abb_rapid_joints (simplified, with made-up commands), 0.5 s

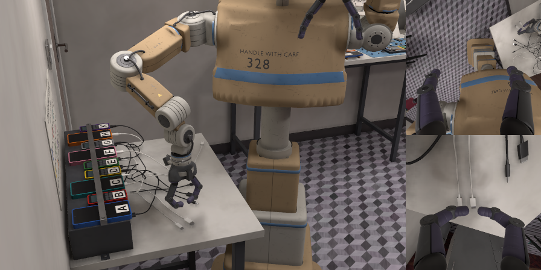R joints 76 37 -106 98 -64 -15 13, 355 -259 56, 3 4 -100, -72 69 1, 14, tips 0 -16 130, 0 15 131. L joints 170 6 -117 94 -75 77 -102, 255 125 559, 0 0 -100, 0 -100 0, 126, tips 0 75 146, 0 -74 147. Torso joints 617. Base. Camera 1510 -17 870, -89 -14 -44, -15 99 -2
T_ROB_R: MoveAbsJ [76.2,37.2,-106.0,98.5,-64.0,-14.8,13.1], v10, fine, tool0;
T_ROB_R: g_MoveTo 13.9;
T_ROB_R: Set_thumb [0.0,-15.5,129.9];
T_ROB_R: Set_index [0.0,14.9,130.8];
T_ROB_L: MoveAbsJ [169.5,6.3,-117.0,94.1,-74.5,77.1,-101.7], v10, fine, tool0;
T_ROB_L: g_MoveTo 126.1;
T_ROB_L: Set_thumb [0.0,74.6,146.0];
T_ROB_L: Set_index [0.0,-74.0,146.6];
Set_torso [616.6];
Set_base [0.0,0.0,0.0];

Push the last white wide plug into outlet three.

T_ROB_R: MoveAbsJ [71.2,34.7,-106.9,93.5,-61.0,-19.1,16.1], v60, fine, tool0;
T_ROB_R: g_MoveTo 13.7;
T_ROB_R: Set_index [0.0,15.5,131.0];
T_ROB_L: MoveAbsJ [169.5,6.3,-117.1,94.1,-74.5,77.1,-101.7], v10, fine, tool0;
